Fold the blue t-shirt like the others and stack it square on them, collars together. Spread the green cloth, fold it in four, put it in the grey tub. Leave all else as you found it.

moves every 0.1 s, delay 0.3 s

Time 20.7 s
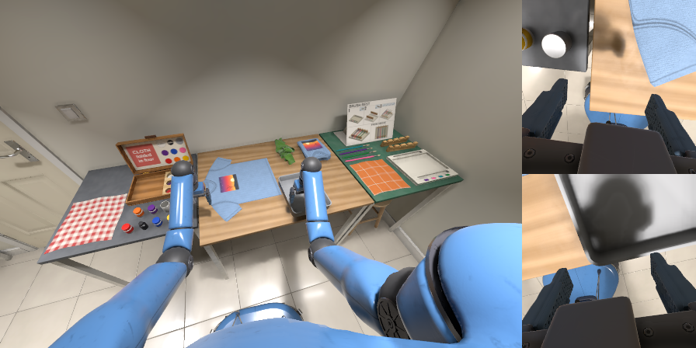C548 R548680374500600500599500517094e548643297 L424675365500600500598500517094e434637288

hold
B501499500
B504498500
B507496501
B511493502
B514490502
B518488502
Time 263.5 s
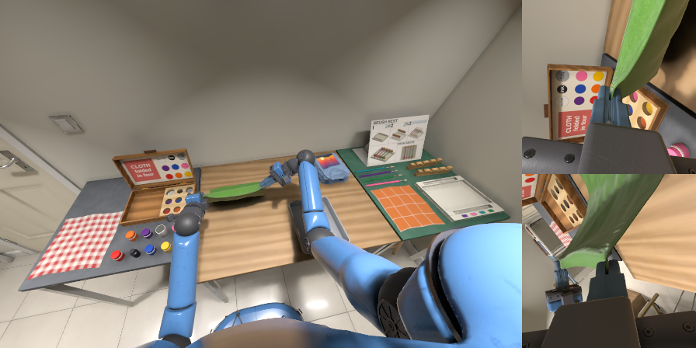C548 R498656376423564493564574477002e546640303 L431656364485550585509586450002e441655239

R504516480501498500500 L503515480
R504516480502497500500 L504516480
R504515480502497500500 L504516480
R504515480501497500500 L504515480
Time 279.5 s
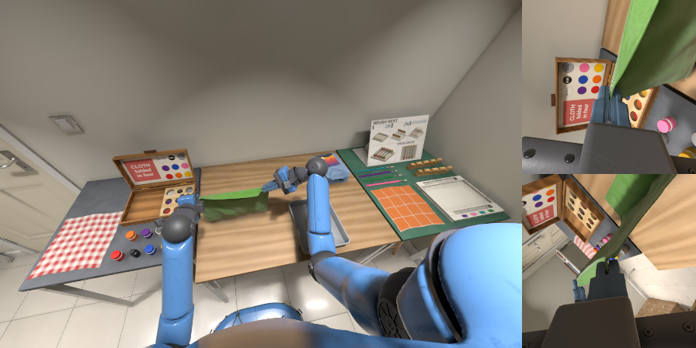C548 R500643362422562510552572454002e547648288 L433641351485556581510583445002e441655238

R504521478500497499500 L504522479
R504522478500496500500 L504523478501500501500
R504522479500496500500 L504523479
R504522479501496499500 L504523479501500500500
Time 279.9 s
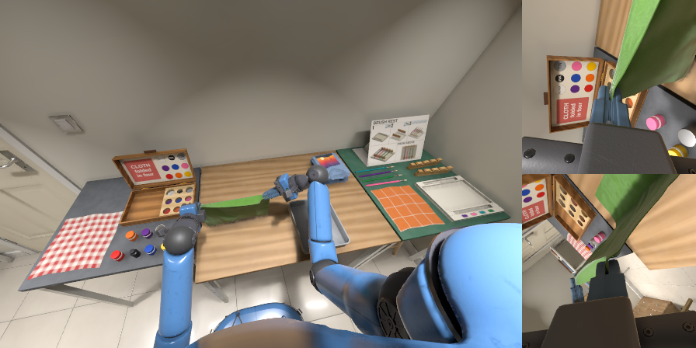C548 R502650356423563507554572457002e547650281 L435648345486556582510583445002e441655227

R504522479501496499500 L504523479
R503521480500496499500 L504523479
R503521480500496499500 L504522480501501500500
R504521480501496499500 L503522481
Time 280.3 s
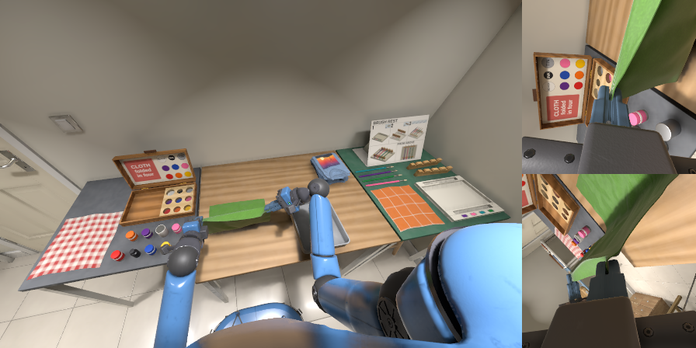C548 R503660347423563503557572461002e548653271 L436659335485555582509584446002e440652211

R504522480501496499500 L503522481501500501500
R504521481501495499500 L504521480
R504520481502494500500 L504521480501500500500
R503520481503494500500 L503521481
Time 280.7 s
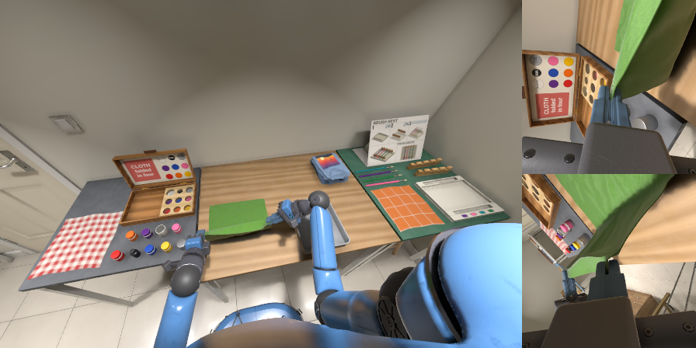C548 R505670338423564499560572465002e548655262 L438669326486554583509584447002e437648199

R503521481503495500500 L503522482
R503520481503495500500 L504521482
R503519482503494500500 L504520482501500500500
R504520482503494500500 L503520482
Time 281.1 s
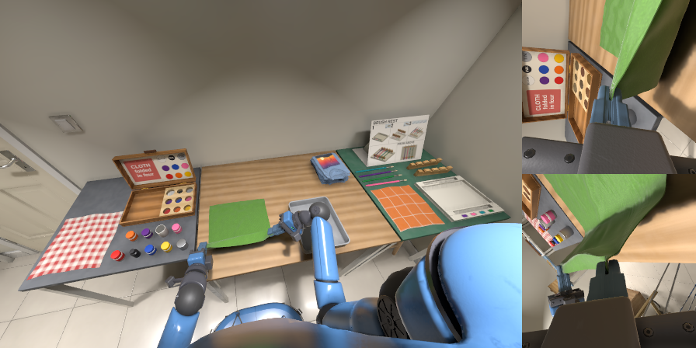C548 R506679329424564495563573472002e548655254 L439678317486552584509585448002e433643190

R504520482503495500500 L503520482
R503519483503495500500 L503521482
R503519483503494501500 L503521482501500501500
R503519483503494501500 L503520483
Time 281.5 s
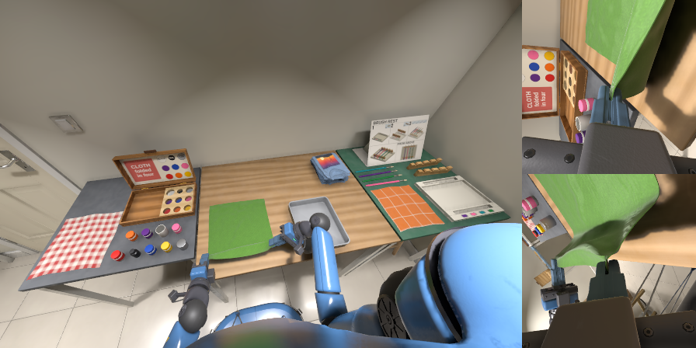C548 R508688321424564491565574481002e547655247 L441687309486552584509586449002e426639186

R503518483503495500500 L503518484
R503516485503495500500 L503517485
R503514488502496500500 L503514487501500500500
R502510491502497500500 L502510491
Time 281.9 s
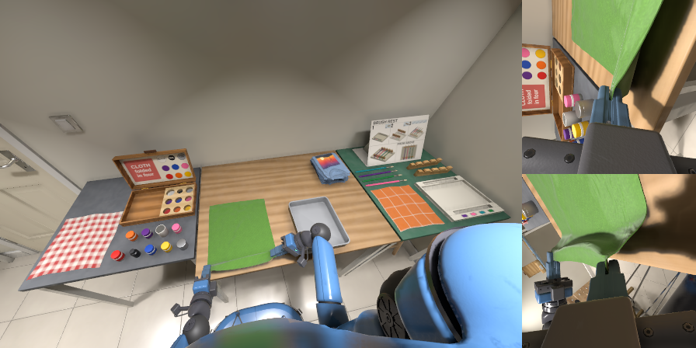C548 R509697313424564488565575489002e546654241 L442697302485551585508586450002e415637187

R501506495 L501506495
hold
hold
L500500500
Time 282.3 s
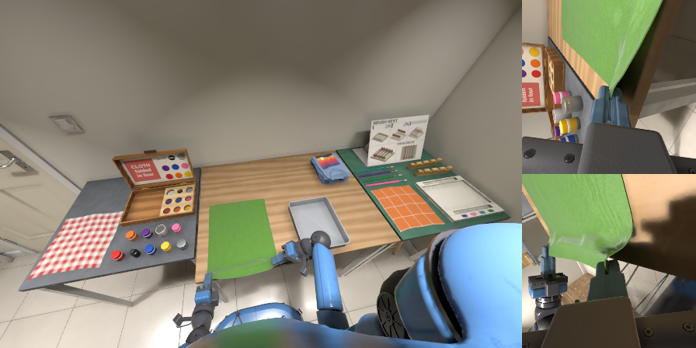C548 R510703308425564486565576496002e546654238 L443703296485550585508587451002e404636194

R500500499
hold
hold
hold
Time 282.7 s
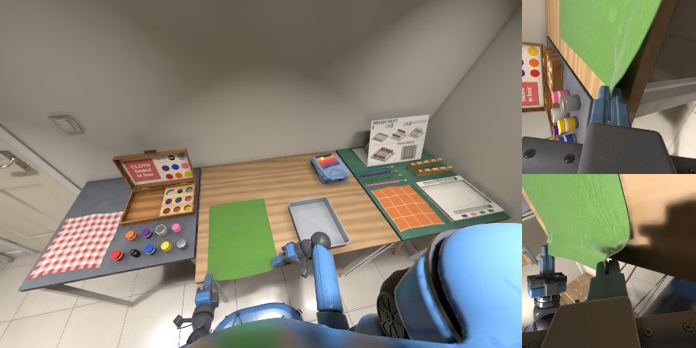C548 R510704307425564486565576497002e546654237 L443704295485550585508587451002e403636195

R500500500500500500510 L500500500500500500510
R499499500500500500509 L500500500500500500509
hold
R500500500
hold
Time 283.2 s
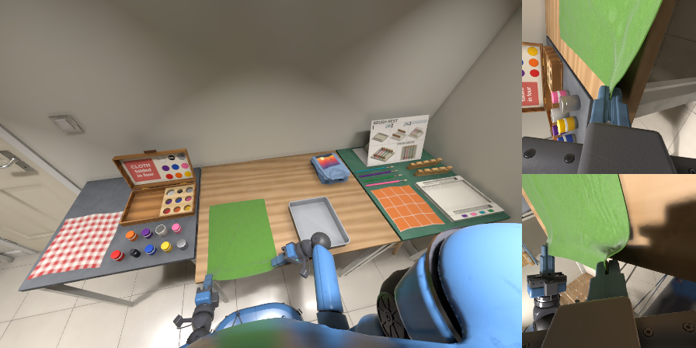C548 R510704307425564486565576496002e546653237 L443704295485550585508587451002e403636194

hold
R500499500500500500509 L500499501500500500509
R499499500 L500498501
R499499500 L500498501
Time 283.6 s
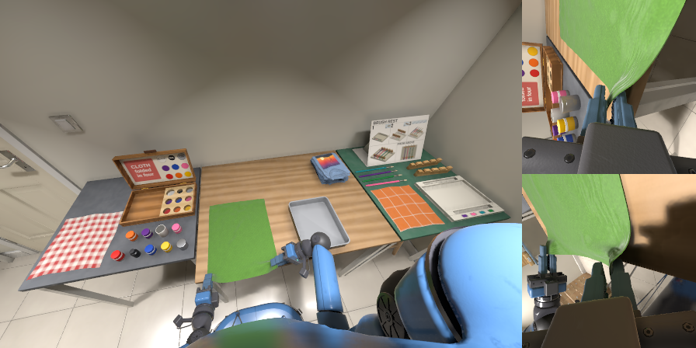C548 R510704307425564486565576497011e546653237 L443704295485550585508587451011e403636194

R499498500 L500498500
R501496501 L500497498
R505494501 L500496496
R509493501 L502496493
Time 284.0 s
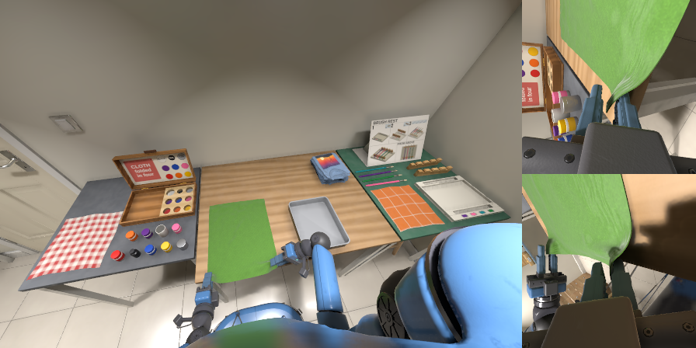C548 R510703307425564486565576497019e546653237 L443703296485550585508587451020e404636194

R512492502 L502496490
R513490503 L502496490
R512490503 L502495491
R509491503501498500500 L501494493499500500500
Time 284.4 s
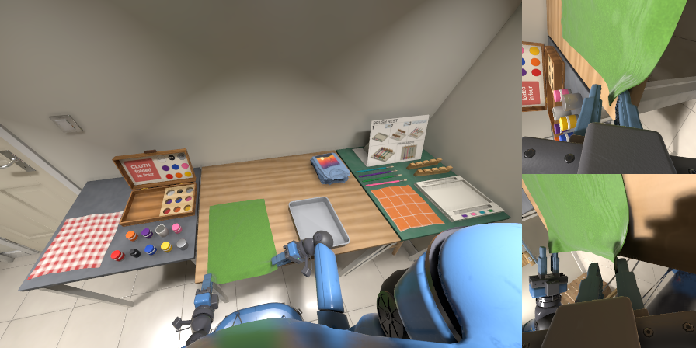C548 R512701308425564486565576497020e545654237 L444702293485550585508586450020e399635197

R505492502504496499500 L501494496498500500500
R502493503507494498503 L501492499496499499503
R500493505509491497500 L500490501494499499500
R500493508511490496505 L499488502493500499505
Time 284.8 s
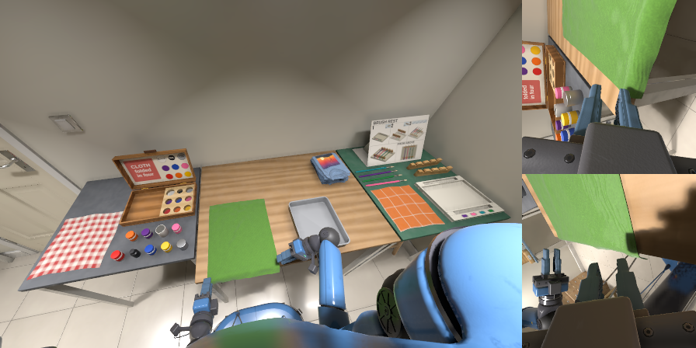C548 R517696309425565485565576499020e545654239 L444699290486551585508586450020e389634208

R499493511512489497500 L499486504493500499500
R498494514512489497506 L498486506493500498500
R498494515512490496500 L498487508493500498500
R498495515512490496500 L498489508493500499503
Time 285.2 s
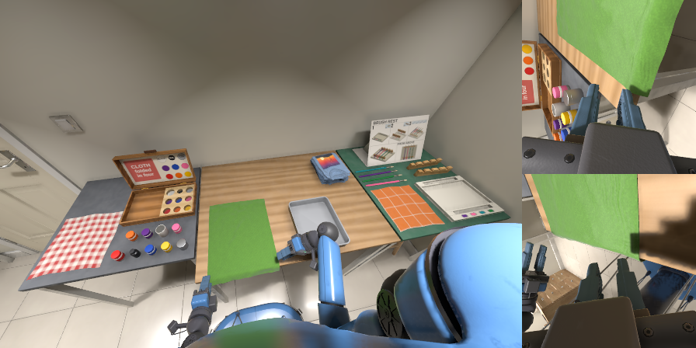C548 R517693312430570486568571519025e546654241 L444695290486559579510581442025e394632198

R497497514512489497500 L499491508493500499500
R497499514511489496504 L498495509492500499503
R497500514510488495500 L498499511491501498500
R497501513508487494503 L497502514490501498503
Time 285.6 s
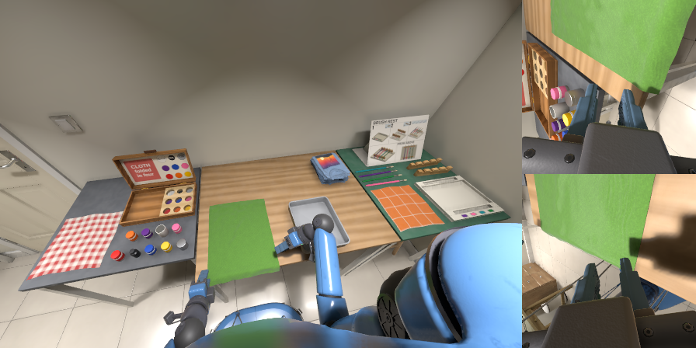C548 R516691318437577488566561543027e547655245 L443689294487568572512574433028e410633184

R496501514508487493500 L497502517490500498500
R495501515508487492503 L497502519490500498503
R494501516508487492500 L497502522489500498500
R494501516508487493503 L496501524489500498503
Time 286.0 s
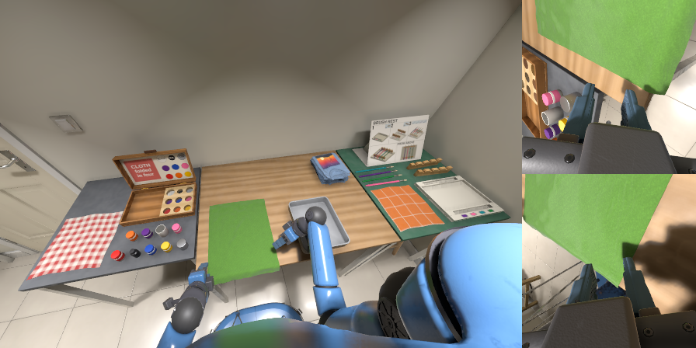C547 R515691324446583488561548563034e547655251 L442689299489577562514563424034e427638184

R494501516508487493500 L495501525489500498500
R493501516508487493503 L496501525489500498503
R493501515508487493500 L496501525489500498500
R494501514508487493503 L496501525490500499503
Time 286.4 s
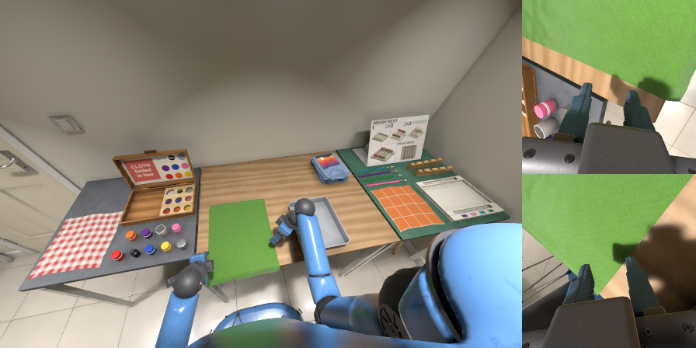C548 R512692331458590489551533580040e547655259 L441690309492587549516550415040e437648199

R494500514508487493500 L496501524490500499500
R495500513508486492503 L497501521489500498503
R495500513508486492500 L497501518489500498500
R496501511507488493503 L498501516490500498503
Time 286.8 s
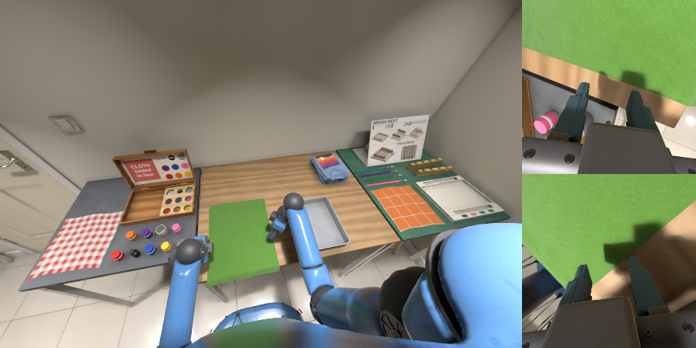C548 R509692338470595493536518592046e545654265 L439690320494594534516535408046e441654220

R497501509505489494500 L498501513492500498500
R498501507503490495500 L498501511494500499500
R498502506502491496500 L499502510495500499500
R497503505501492496500 L499504509496500499500
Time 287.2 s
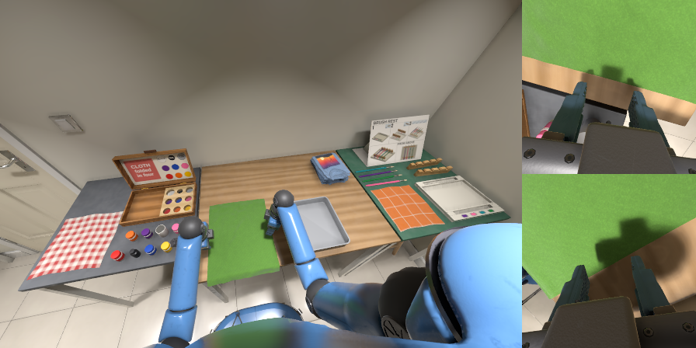C548 R508693343483598499518504598052e542653269 L438691328497598519517519403052e441655238

R497504505501493496500 L498505509496500500500
R498505505501492496500 L498507509496500500500
R498506505501492497500 L499508508496500499500
R499507505500493497500 L499508507496500499500
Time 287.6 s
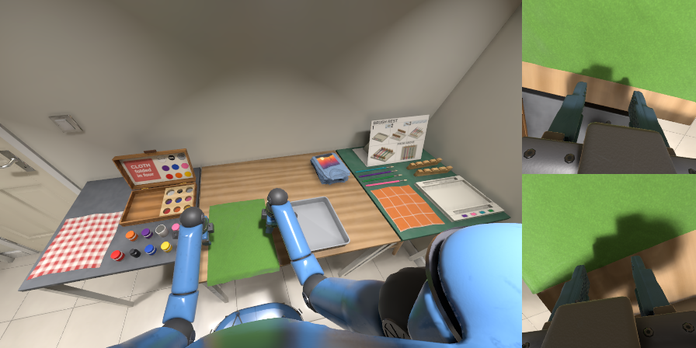C548 R506694346489599499505501600052e540652273 L437693333498599511517511402052e441654248

R499508504500493496500 L499509505497500499500
R499507503501492496500 L500509504497500499500
R499506501501493497500 L500508503497500500500
R499505501501495498500 L500506502497500500500
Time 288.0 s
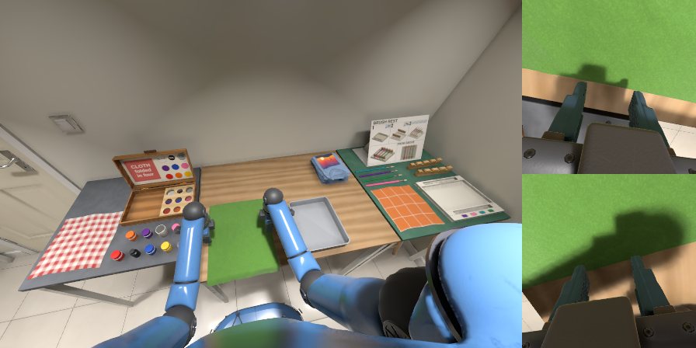C548 R506697348495600499493501600052e539652275 L437696336499600505517505402052e441653254

R500504501500497498500 L500504501
R501502500500498499500 L500502500
hold
hold
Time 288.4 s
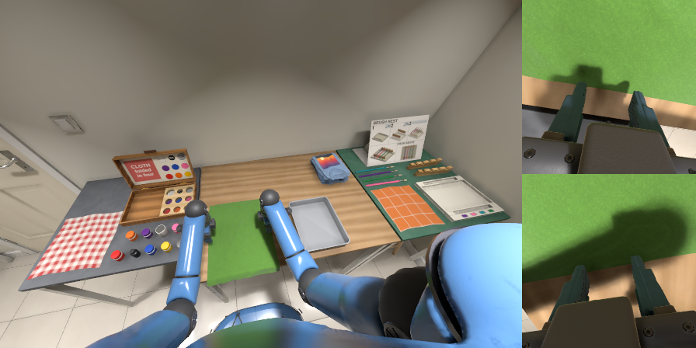C548 R505700349499600500483500599052e537651276 L437700337500600500517500402052e440652258

hold
R500502499 L500503500
R500505498 L501506499
R500509497 L502509498
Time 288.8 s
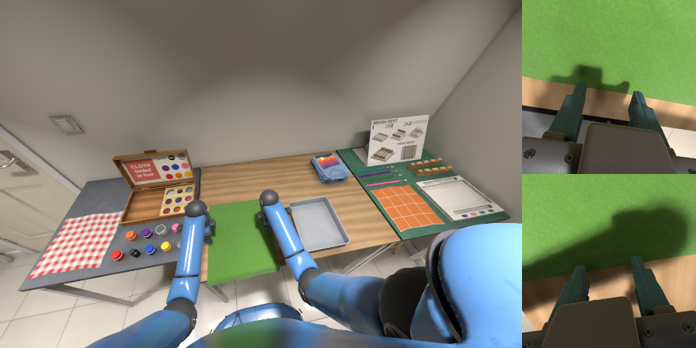C548 R506700349500600500482500598052e537651276 L437700337500600500517500402052e440652258

R501511496 L502511498
R501512495 L502512498
R501512495500501500500 L502512498
R501510496 L502509499
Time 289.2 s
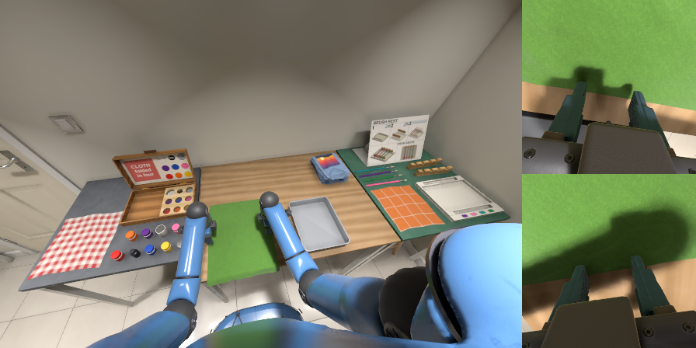C548 R506703348500600500482500598052e538652276 L437703337500600500517500402052e440652257

R500507498 L501506499499500500500
L500503500
R500500500
L500500500
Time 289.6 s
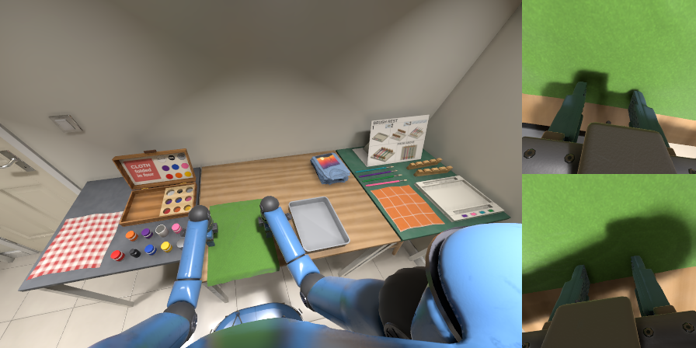C548 R506708346500600500483500599052e538652274 L438708336500600500517500402052e441652256

hold
R500500499
R500501499 L500501499
R500501500
R500501500 L500501500
R500501500 L500501500
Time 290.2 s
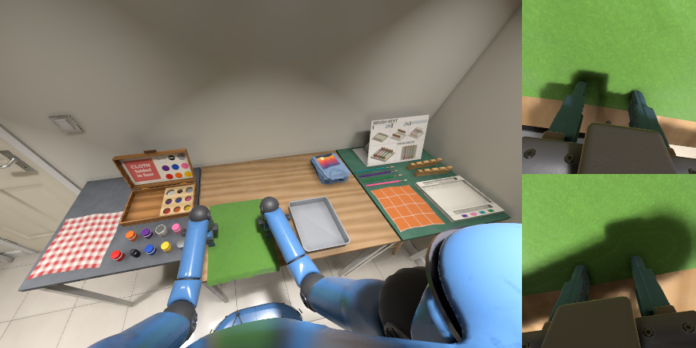C548 R506709346500600500483500599052e538652273 L438709336500600499517500402052e441652257

R500502500 L500502500
L500503500
R500502500
R500502500500500500493 L500503500500500500493
